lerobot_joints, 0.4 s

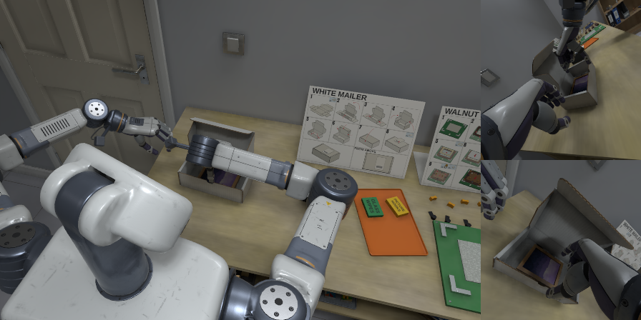R joints 79 17 -84 105 39 -96 89, 552 16 97, 7 -1 -100, 99 -10 7, 55, tips 15 -1 125, 15 95 126, 6 44 74, -10 41 66, -21 39 60. L joints 75 61 -81 91 134 -48 -64, 575 207 106, 12 -36 -93, -30 88 -38, 30, tips 15 -24 124, 21 -69 126, 4 -70 125, -13 -70 122, -27 -72 109. Torso joints 537. Base. Camera -140 -211 894, 67 15 -72, 24 -97 2
{"right_j1.pos": 79.3, "right_j2.pos": 16.8, "right_j3.pos": -83.9, "right_j4.pos": 104.7, "right_j5.pos": 39.5, "right_j6.pos": -95.8, "right_j7.pos": 88.5, "right_grip.pos": 57, "right_thumb_x.pos": 15.1, "right_thumb_y.pos": -0.5, "right_thumb_z.pos": 124.8, "right_index_x.pos": 14.8, "right_index_y.pos": 94.6, "right_index_z.pos": 125.8, "right_middle_x.pos": 6.0, "right_middle_y.pos": 43.6, "right_middle_z.pos": 74.1, "right_ring_x.pos": -10.3, "right_ring_y.pos": 40.6, "right_ring_z.pos": 65.6, "right_little_x.pos": -21.2, "right_little_y.pos": 39.5, "right_little_z.pos": 59.8, "left_j1.pos": 75.1, "left_j2.pos": 60.9, "left_j3.pos": -81.2, "left_j4.pos": 90.6, "left_j5.pos": 133.7, "left_j6.pos": -47.5, "left_j7.pos": -64.3, "left_grip.pos": 32, "left_thumb_x.pos": 14.7, "left_thumb_y.pos": -24.1, "left_thumb_z.pos": 124.3, "left_index_x.pos": 21.1, "left_index_y.pos": -69.4, "left_index_z.pos": 125.5, "left_middle_x.pos": 4.0, "left_middle_y.pos": -69.6, "left_middle_z.pos": 125.4, "left_ring_x.pos": -12.7, "left_ring_y.pos": -70.1, "left_ring_z.pos": 122.0, "left_little_x.pos": -27.4, "left_little_y.pos": -71.8, "left_little_z.pos": 109.0, "t1.pos": 537.0, "forward.pos": 0.0, "left.pos": 0.0, "turn_left.pos": 0.0}

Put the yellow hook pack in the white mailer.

{"right_j1.pos": 80.1, "right_j2.pos": 32.1, "right_j3.pos": -81.0, "right_j4.pos": 121.9, "right_j5.pos": 45.8, "right_j6.pos": -93.7, "right_j7.pos": 82.0, "right_grip.pos": 53, "right_thumb_x.pos": 15.2, "right_thumb_y.pos": 4.6, "right_thumb_z.pos": 125.2, "right_index_x.pos": 15.1, "right_index_y.pos": 90.2, "right_index_z.pos": 126.1, "right_middle_x.pos": 6.0, "right_middle_y.pos": 44.0, "right_middle_z.pos": 73.9, "right_ring_x.pos": -10.3, "right_ring_y.pos": 40.6, "right_ring_z.pos": 65.7, "right_little_x.pos": -20.9, "right_little_y.pos": 39.3, "right_little_z.pos": 59.0, "left_j1.pos": 75.4, "left_j2.pos": 60.9, "left_j3.pos": -81.2, "left_j4.pos": 90.7, "left_j5.pos": 133.5, "left_j6.pos": -47.6, "left_j7.pos": -64.0, "left_grip.pos": 32, "left_thumb_x.pos": 14.7, "left_thumb_y.pos": -24.0, "left_thumb_z.pos": 124.7, "left_index_x.pos": 21.0, "left_index_y.pos": -68.9, "left_index_z.pos": 125.8, "left_middle_x.pos": 3.9, "left_middle_y.pos": -69.8, "left_middle_z.pos": 125.5, "left_ring_x.pos": -12.8, "left_ring_y.pos": -70.3, "left_ring_z.pos": 122.0, "left_little_x.pos": -27.3, "left_little_y.pos": -72.2, "left_little_z.pos": 109.0, "t1.pos": 535.7, "forward.pos": 0.0, "left.pos": 0.1, "turn_left.pos": 0.0}
